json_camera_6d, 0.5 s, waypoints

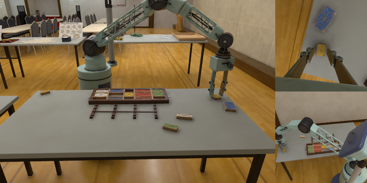R 520 7 1309, 0 91 41, -98 8 -18, 58. Base. Camera 585, 0 -91 -41
{"arm": {"position": [0.520, 0.007, 1.309], "rotation": [0.202, 0.397, -0.895, -0.979, 0.085, -0.183], "gripper": 0.058}, "base": [0.000, 0.000, 0.000]}

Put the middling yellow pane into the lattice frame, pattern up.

{"arm": {"position": [0.520, 0.010, 1.311], "rotation": [0.202, 0.397, -0.895, -0.979, 0.086, -0.183], "gripper": 0.033}, "base": [0.000, 0.000, 0.000]}
